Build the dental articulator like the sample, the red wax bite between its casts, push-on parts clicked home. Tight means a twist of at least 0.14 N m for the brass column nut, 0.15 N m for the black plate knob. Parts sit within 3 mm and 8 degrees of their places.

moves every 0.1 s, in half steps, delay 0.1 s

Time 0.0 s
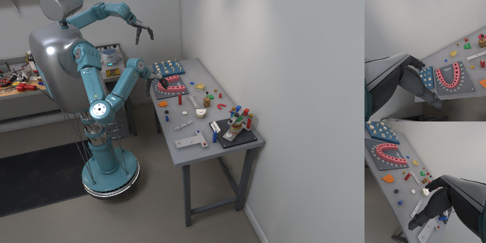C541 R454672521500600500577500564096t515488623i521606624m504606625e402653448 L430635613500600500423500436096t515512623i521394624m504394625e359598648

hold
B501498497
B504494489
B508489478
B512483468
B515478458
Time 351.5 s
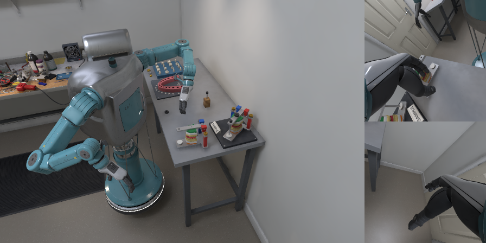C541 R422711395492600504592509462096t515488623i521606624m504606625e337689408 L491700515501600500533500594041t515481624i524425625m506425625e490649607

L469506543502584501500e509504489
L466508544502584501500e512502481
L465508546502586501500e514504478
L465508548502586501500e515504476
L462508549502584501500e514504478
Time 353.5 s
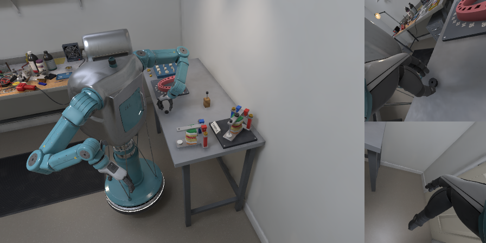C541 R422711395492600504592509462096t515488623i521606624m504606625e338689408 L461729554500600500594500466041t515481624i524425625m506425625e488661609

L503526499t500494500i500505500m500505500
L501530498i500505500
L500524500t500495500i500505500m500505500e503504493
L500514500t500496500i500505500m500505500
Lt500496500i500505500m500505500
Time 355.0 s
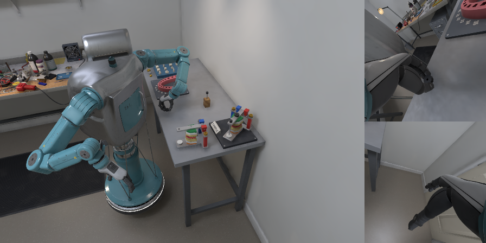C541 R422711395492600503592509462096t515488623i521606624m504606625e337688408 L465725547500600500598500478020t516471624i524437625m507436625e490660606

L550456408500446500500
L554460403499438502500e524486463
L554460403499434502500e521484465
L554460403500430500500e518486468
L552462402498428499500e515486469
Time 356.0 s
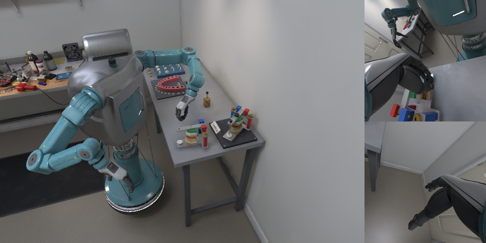C541 R422711395492600503592509462096t515488623i521606624m504606625e337688408 L493703497499600500557500582020t516471625i524437625m507436625e501652585

L546470415499456497500
L537484433499470497500
L526498454499480497500
L514506478
L505504493500498500500
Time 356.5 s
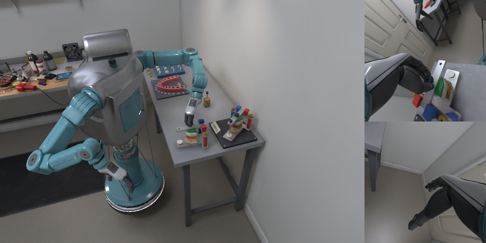C541 R422711395492600503592509462096t515488623i521606624m504606625e338689408 L501700482500600500534500594020t516471625i524437625m507436625e503648574

L502502501500500500500
hold
hold
L500504504496500498500
L500506506497500497500
L500510506
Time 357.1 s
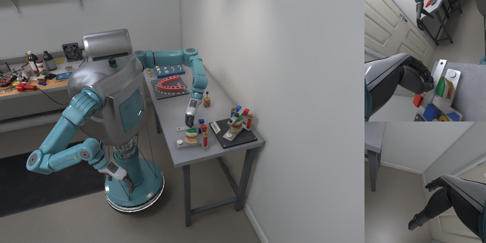C541 R422711395492600504592509462096t515488623i521606624m504606625e338689408 L501700482501600499534501594020t516471625i524437625m507436625e503649575

L499512502498500499500
L500514500
L500512500500500500500
L500508500
hold
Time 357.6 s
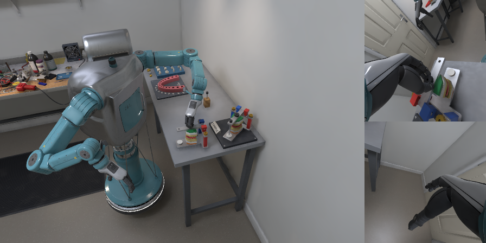C541 R422711395492600504592509462096t515488623i521606624m504606625e338689408 L501703482501600498534501594020t516471625i524437625m507436626e503650576

hold
L500500500502520501500
L500498500504542502500
L500498500504570502500
L500498500502592501500e502510423
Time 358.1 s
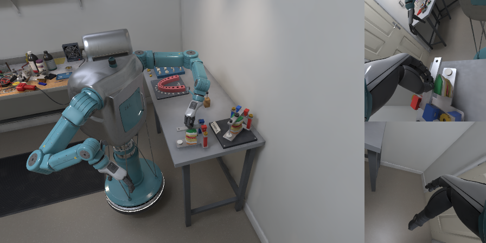C541 R422711395492600504592509462096t515488623i521606624m504606625e338689408 L501703483501600500559500581020t516471625i524436625m507436626e503653569

L501498498502604501500
L501498498500606500500
L501500498500604500500
L500500500501602498500e476486397
L501498498501586498500
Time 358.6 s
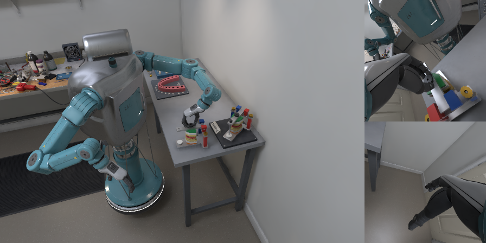C541 R422711395492600503592509462096t515488623i521606624m504606625e338688408 L501703482499600500600501500020t516471625i524436625m507436626e500653543

L501498498501564498500
L500498500501536498500
hold
hold
Lt500490498i499505499m499505498
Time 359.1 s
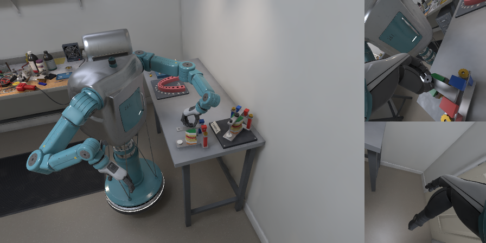C541 R422711395492600503592509462096t515488623i521606624m504606625e337688408 L501703482500600500595500470020t516471625i524436625m507436626e497652535

L499498502t500497499i500502499m500502499
Lt500501500i500499500m500499500
Lt500501500
L500494500500496500500t500501500i500498500m500498500
L500488500500490500500t500502500i500497500m500497500
L500486500500472500500t500505500i500494500m500494500
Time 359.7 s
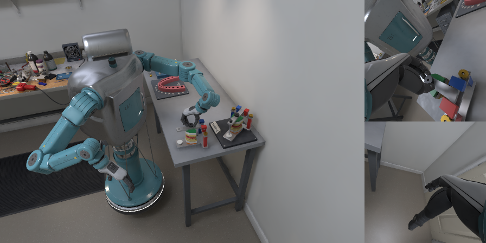C541 R422711395492600504592509462096t515488623i521606624m504606625e337688408 L501702482500600500596500472025t516474625i524435625m506434626e498651536

L500490500500450500500t499504500m500495500e517496548
L501494503500426500500m500497500e524500573
L501498503500408500500t499500500
L499500502497398501500
L499500502497396501500e511498607
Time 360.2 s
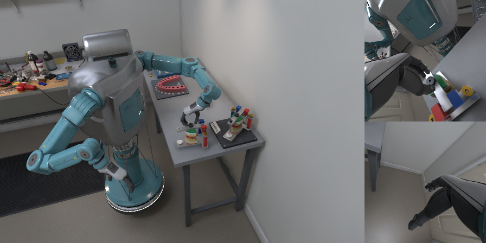C541 R422711395492600504592509462096t515488623i521606624m504606625e338689408 L501700483501600501595499531034t515478625i524429626m507429626e503652555

L500500500500396500500
L500500500500396500500
L498500499497402501500
L497500501497410501500e495464554
L497500501497414501500
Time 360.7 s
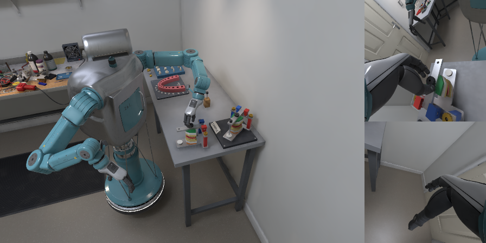C541 R422711395492600504592509462096t515488623i521606624m504606625e337688408 L501700483501600501533499595033t515477625i524429626m507429626e503646576

L498500499499418502500e497474518
L498500499499418502500e500514506
L500500500500412500500e502532490
L502500501500404500500
L501498498500398500500
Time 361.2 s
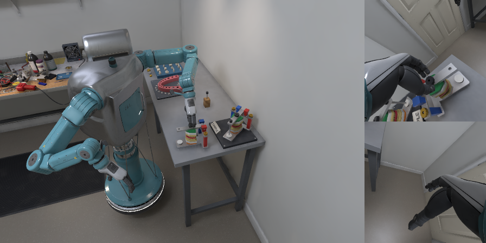C541 R422710395492600503592509462096t515488623i521606624m504606625e337688408 L501700483500600501457499590033t515477625i524429626m507429626e503647576

L502500496500396500500
L502500496501394498500e503494406
L501500498501396498500
L498502499501408498500e492486410
L498508499503426499500e489472424
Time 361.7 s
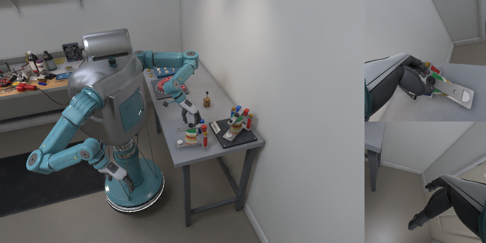C541 R422711395492600503592509462096t515488623i521606624m504606625e338688408 L501700482500600499402500520033t515477625i524429626m507429626e503647554

L502512501503454499500e490470450
L502514501500478500500e494482478
L500510500e497492492
L500504500
hold
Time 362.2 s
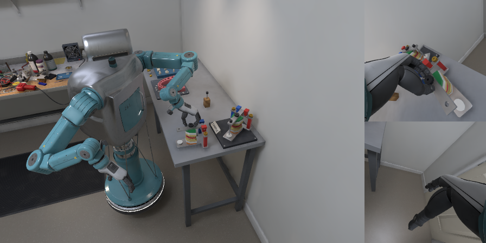C541 R422710395492600503592509462096t515488623i521606624m504606625e337688408 L501703482500600500400500491033t515477625i524429626m507429626e502643547

hold
Lt500496500i499503500m500503500
Lt500493500i499506500m500506500
L502500501
L502500501500504500500t500494499m500503499
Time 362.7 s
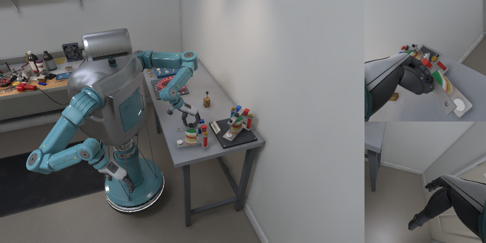C541 R422711395492600504592509462096t515488623i521606624m504606625e337688408 L501703482500600500400500491024t515472625i523433626m507433626e502643547

L500500500500520500500t501485495i499507498m500506497
L500500500500540500500t502479493i499510497m499509496
L501500498500572500500t501483494i499509497m499508497
L501500498500598500500t501482494i499511497m500508497e509488586
L500500500500610500500
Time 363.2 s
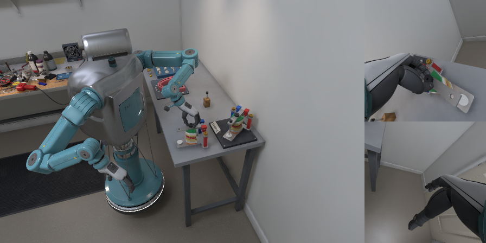C541 R422711395492600504592509462096t515488623i521606624m504606625e337688408 L501703482500600500408500539020t516469624i524434625m506435624e503641560

L499498502500612500500t501481494m500508497e498492592
L499500502499606502500
L500500500499600502500t501482494e491464546
L500500500499590502500t501483495i498509497m500507498e490444518
L503498499498576499500t501484495
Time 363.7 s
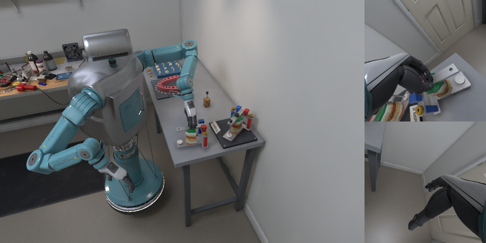C541 R422711395492600504592509462096t515488623i521606624m504606625e337689408 L501703483500600501476499597020t515469624i524434625m506435625e502634575

L503498499498570499500t501485495m500506498
L503500499500570500500t501486496i499508498
L501500498500576500500
L498500499500584500500
L498500499500594500500t500486496e506542448
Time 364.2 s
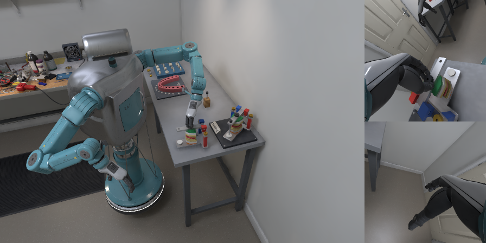C541 R422711395492600504592509462096t515488623i521606624m504606625e337688408 L501703483500600501542499591020t516470624i524434625m506436625e503643572

L499500497500604500500
L499500497500612500500
L498498499500614500500e488512389
L498498499500614500500
L501500498501614498500t499487496m500505499
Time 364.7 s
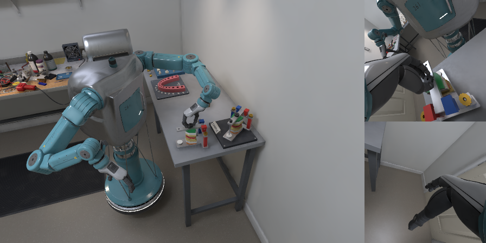C541 R422710395492600503592509462096t515488623i521606624m504606625e338688408 L501703482499600500599501515020t516470624i524434625m506436625e502649547

L501500498501600498500e469494404
L500500500501578498500
L500500500501548498500
Lt499488497i499507498m500504498
L500498500502506496500t499489497
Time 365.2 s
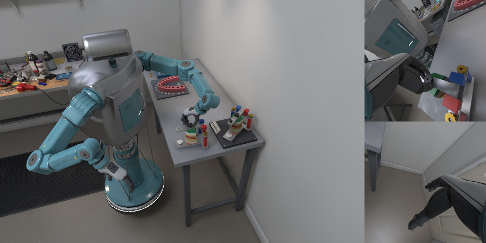C541 R422711395492600504592509462096t515488623i521606624m504606625e338689408 L501703482499600500590501457020t515470624i523434625m506435625e496649532

Li499506498
Lt500489497
hold
Lt500491498i500505499m500503499
Lt500497500i500501500m500501500
L499498502t500501500i500499500m500499500
Lt500501500i500499500m500499500
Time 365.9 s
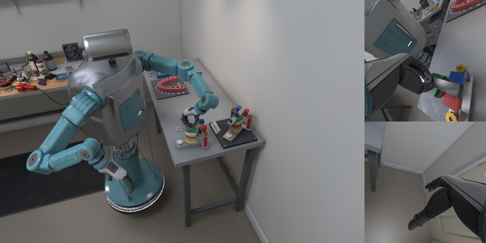C541 R422711395492600504592509462096t515488623i521606624m504606625e338689408 L501703482500600500590500456023t515472625i524433625m506435625e496648532

L500496500500498500500t500502500i500498500m500498500
L500492500500494500500t500502500i500497500m500497500
L500490500500488500500t500504500i500496500m500496500
L499488502500470500500i500499500
L499490502500448500500i500499500m500498500e519494543
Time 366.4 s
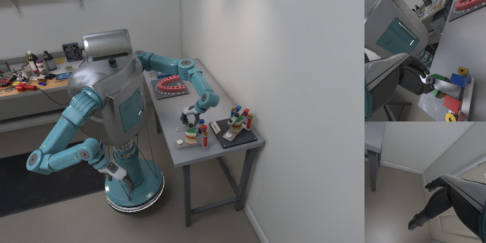C541 R422711395492600504592509462096t515488623i521606624m504606625e338689408 L501701482500600500594500467031t515476625i524430625m506430625e498648534

L502494501500424500500e524496567
L502498501500406500500
L499500502499398502500e525500601
L499502502497396501500
L499500502498396499500e510484604
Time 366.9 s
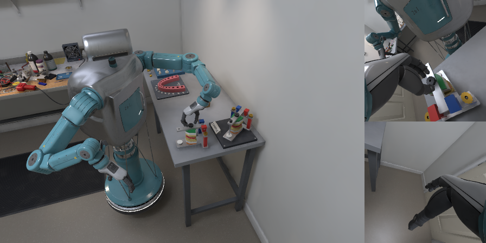C541 R422711395492600504592509462096t515488623i521606624m504606625e337688408 L501700482501600500588499547032t515477625i524429625m506430625e503647557

L499500502500398500500
L500500500499398502500e496462576
L498500499497400501500e490438561
L497498501498414499500
L497498501498428499500
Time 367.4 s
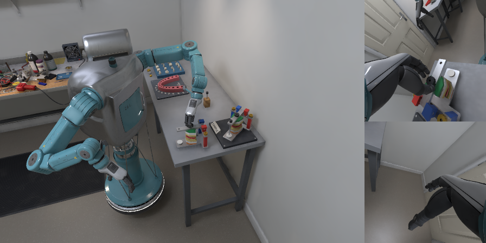C541 R422711395492600504592509462096t515488623i521606624m504606625e337688408 L501700483501600501519499598032t515477625i524429625m506430625e502634575

L500500500499434502500
L498502499499436502500e493466495
Re500504500 L498500499499436502500e503508497
L501500498500434500500e509534495
L503498499500422500500
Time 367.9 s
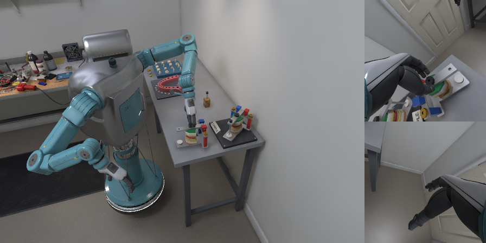C541 R422711395492600504592509462096t515488623i521606624m504606625e338689408 L501700483500600501462499592032t515477625i524429625m506430625e501630574

L499500497500408500500
L499500497498398499500
L501500498498396499500e498496412
L501500498500396500500
L499500497503396499500e486496399
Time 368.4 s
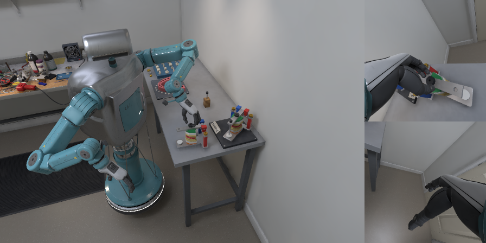C541 R422710395492600503592509462096t515488623i521606624m504606625e338688408 L501700482500600499404500528032t515477625i524429625m506430625e502632556

L498504499503406499500e483502411
L500506500501422498500
L500512500500448500500
L500516500502474501500
L500512500
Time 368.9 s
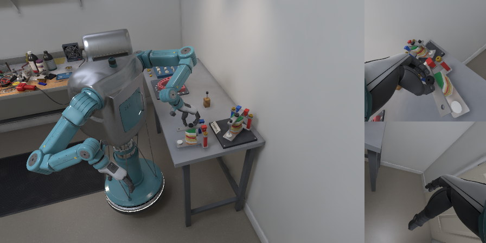C541 R422711395492600503592509462096t515488623i521606624m504606625e338689408 L501702482500600500405500470032t515477625i524429625m506430625e499635541

L500506500500500500500
hold
L500500500
Lt500497500i500501500m500501500
Lt500494500i500505500m500505500
L502500501e498492499
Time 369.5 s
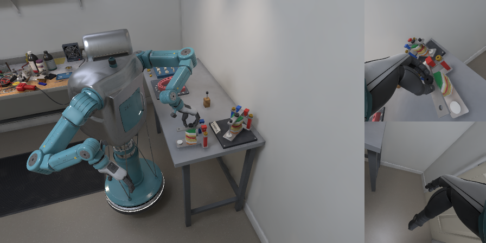C541 R422711395492600504592509462096t515488623i521606624m504606625e338689408 L501703482500600500405500470028t515474625i524431625m506431625e499635540

Li500505500m500505500
Lt501494498i500502499m500502499
L500500500500514500500t502483495i499506498m500506497
L500500500500534500500t503475491i498510497m499510496
L500500500500562500500t502475491i498511497m499511496
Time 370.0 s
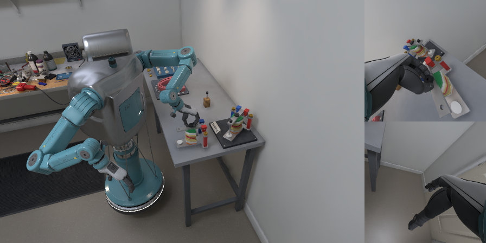C541 R422711395492600504592509462096t515488623i521606624m504606625e338689408 L501703482500600500402500481020t516469624i524434625m506435625e499633543

L500500500499588502500i498513496e515486573
L502498501499604502500m500510496
L502500501500608500500t501478492i499512496e510490600
L502500501500608500500t501479493i499511497m500509497
L500500500499608502500t501480493i499510497m500508497
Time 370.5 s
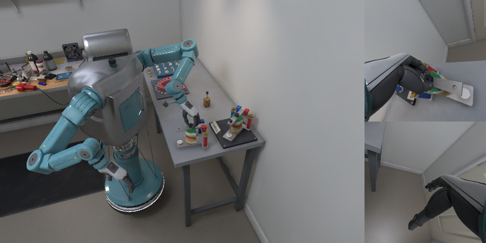C541 R422711395492600504592509462096t515488623i521606624m504606625e338689408 L501703482500600501424500565019t516469624i524434625m506436625e502631565

L500500500499596502500t501481493m500507497e495488559
L502500501499578502500t500482494i499509497e492474529
L500500500500568500500t500483494
L500498500498564499500t500482494
L503500499498562499500t501481493i499510497e502506501
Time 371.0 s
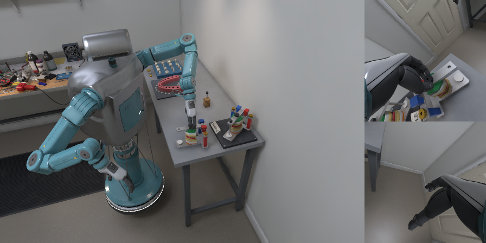C541 R422711395492600504592509462096t515488623i521606624m504606625e338689408 L501703483500600501486499599020t515469624i524434625m506435624e501628574

L501500498500560500500t501479493m500508497
L499498497500560500500t501478492i498511497m500509496
L500500500500572500500
L500500500500586500500e510560465
L499500497500596500500
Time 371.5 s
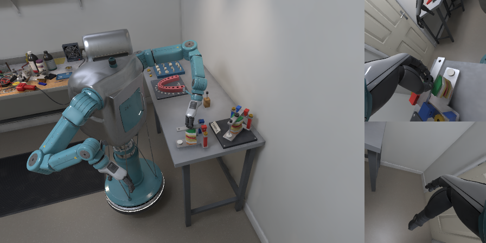C541 R422710395492600503592509462096t515488623i521606624m504606625e338689408 L501703483500600501547500588019t515469624i524434625m506435624e503640571

L499500497500604500500
L498500499500608500500e496526405
L499500497500610500500
L499498497501610498500
L498498499501610498500e470498390
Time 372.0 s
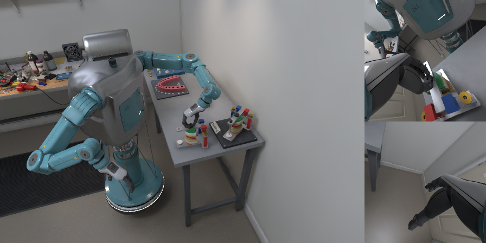C541 R422711395492600504592509462096t515488623i521606624m504606625e338689408 L501703482499600500599501512019t515469624i523434625m506436624e502648546

L500498500501600498500t500479493
L501498498501580498500
L500500500502554496500
L500500500502528496500t500480493m500508497
hold
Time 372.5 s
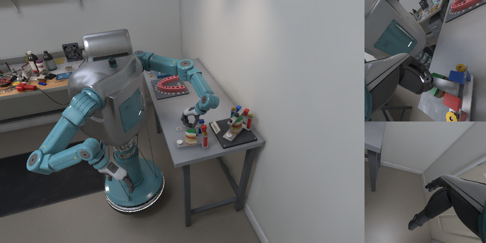C541 R422711395492600503592509462096t515488623i521606624m504606625e338689408 L501703482499600500588501452019t515469624i523434625m506435624e496648531

hold
L500498500t500485495i499508498m500506498
L497498501t500494498i500503499m500502499
Lt500501500i500499500m500499500
L498496499t500501500
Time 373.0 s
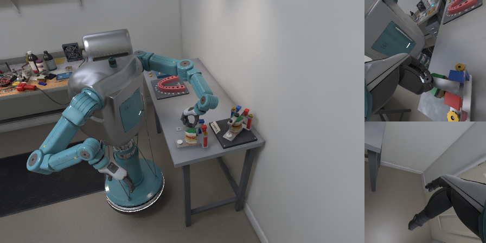C541 R422711395492600504592509462096t515488623i521606624m504606625e338689408 L501703482500600500588500452022t515471624i524434625m506435625e496647531

L498492499500496500500t500501500i500498500m500498500
L498488499500488500500t500501500i500498500m500498500
L499488502500470500500t500503500i500496500m500497500e510488522
L501490503500450500500i500499500
L501494503500424500500t500504500m500498500
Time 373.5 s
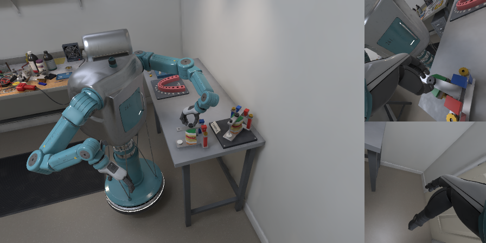C541 R422711395492600503592509462096t515488623i521606624m504606625e338689408 L501700482500600500596500471029t514474624i524430625m506431625e498645535

L502498501500402500500i500500501e530500593
L502500501500390500500i500499500m501499500
L501498503500388500500i500499500e520488613
L499500502497388501500t501501500m500499500
L499500502497388501500e502466598
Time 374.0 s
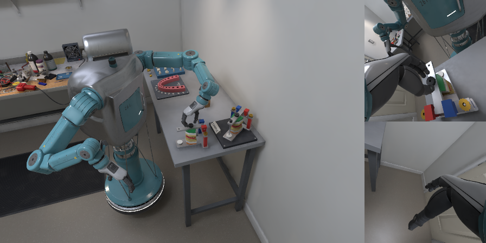C541 R422711395492600504592509462096t515488623i521606624m504606625e338688408 L501700482501600501578499562032t515477624i524430625m506430625e504644562

L500500500497396501500
L498498499498406499500e488430549
L498500499500418500500
L497498501499432502500
L498500499497442501500e479422489
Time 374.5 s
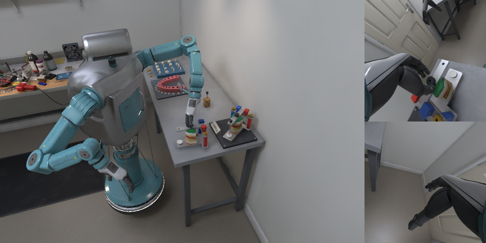C541 R422711395492600504592509462096t515488623i521606624m504606625e337688408 L501700482500600501509499600033t515477624i524430625m506429625e501627573

L500500500500446500500e479430478
L497500501502446501500e491472490
L497500501499438502500e507524503
L500500500498430499500e517550505
L503498497498424499500
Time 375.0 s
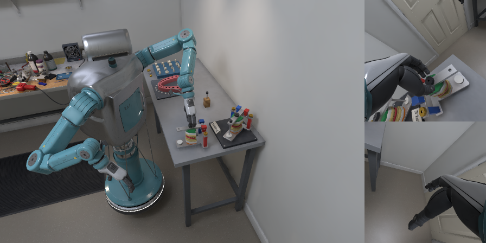C541 R422711395492600504592509462096t515488623i521606624m504606625e338689408 L500700483500600501457499590033t515477624i524430625m506429625e500624571

L502498496498410499500
L499500497500396500500
L501500498500390500500
L501500498500388500500e488502395
L499500497500388500500
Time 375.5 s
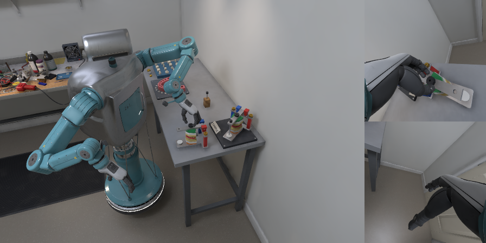C541 R422711395492600503592509462096t515488623i521606624m504606625e338689408 L501700482499600499402500521033t515477624i524430625m506429625e500627553

L499500497503386499500e475508399
L500500500502386501500e473510410
L500502500502392501500
L498506499500410500500e478516443
L498512499500430500500e480504459
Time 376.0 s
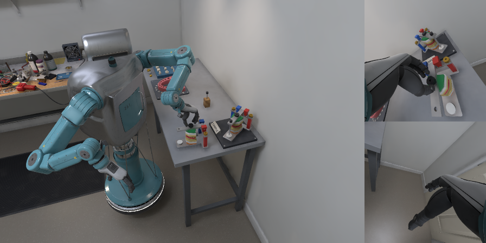C541 R422711395492600503592509462096t515488623i521606624m504606625e337688408 L500701482499600500428499431033t515477624i524430625m506429625e494631532

L500512500501460498500e486500472
L500512500501484498500e494502489
L502508501500496500500
hold
hold
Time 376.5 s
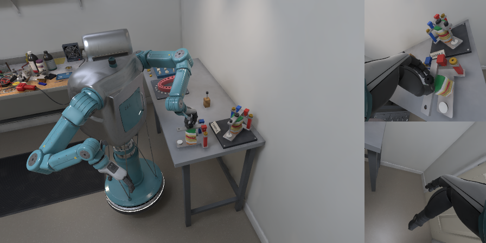C541 R422711395492600504592509462096t515488623i521606624m504606625e338689408 L501703482500600500442500419033t515477624i524430625m506429625e493631528

hold
L502500501t500496500i500504500m500504500
hold
L503500499t500496500i500504500m500504500
L503500499500504500500t500496500i500504500m500504500
L500500500500520500500t500501500i500499500m500499500
L500500500500540500500t501488497i499505498m500505498
